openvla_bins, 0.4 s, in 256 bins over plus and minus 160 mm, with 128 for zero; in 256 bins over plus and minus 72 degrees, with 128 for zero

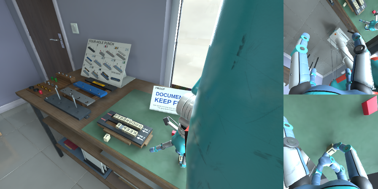R 137 219 447, 1 85 53, 98 8 -15, 73, tips 0 -104 101, 17 0 124, 0 -17 79, -16 0 124. L -202 -65 82, 0 85 53, 50 -46 73, 126, tips 0 73 123, 73 0 123, 0 -73 123, -73 0 123. Base. Head -60 32. Camera 466, 0 -85 -53

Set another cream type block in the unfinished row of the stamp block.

127 125 128 128 130 129 147 128 128 128 126 128 128 128 128 128 129 128 127 128 128 128 128 128 128 255 128 128 128 128 128 128 128 128 128 128 128 128 128 128 128 128 128
